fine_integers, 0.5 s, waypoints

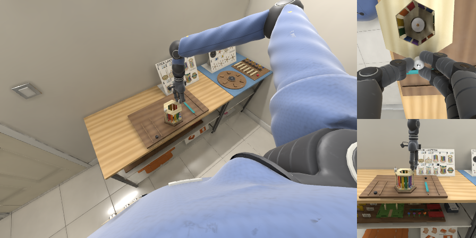R 729 -257 200, -6 -1 -100, 99 10 -6, 7, tips 0 -15 176, 15 14 178, -15 15 178. Base. Head -20 55. Camera 126 -31 889, 53 -19 -82, -34 -94 0
72908,-25723,19981,-20788,-23036,767,694,0,-1508,17603,1517,1419,17800,-1517,1452,17789,0,0,0,-3464,9622

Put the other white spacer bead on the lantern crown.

72929,-25730,18667,-20787,-23035,757,0,0,-1031,17416,1517,1046,17609,-1517,1073,17672,3,-5,-2,-3438,9615
